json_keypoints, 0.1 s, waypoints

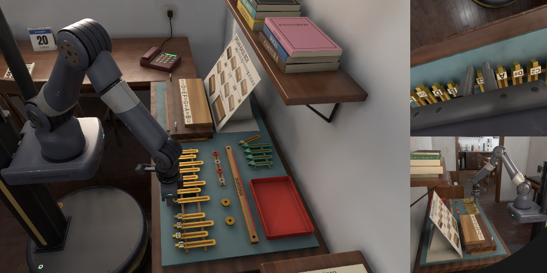R 429 -243 38, -1 0 -100, -1 100 0, 17. Base. Camera 444 -788 830, 12 72 -68, 99 -13 4
{"arm": {"points": [431.0, -243.1, 158.2, 429.6, -261.8, 38.2, 429.1, -224.5, 38.2]}, "base": [0.0, 0.0, 0.000]}

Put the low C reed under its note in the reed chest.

{"arm": {"points": [432.7, -243.1, 157.3, 431.5, -261.9, 37.4, 430.9, -224.7, 37.3]}, "base": [0.1, 0.5, 0.000]}
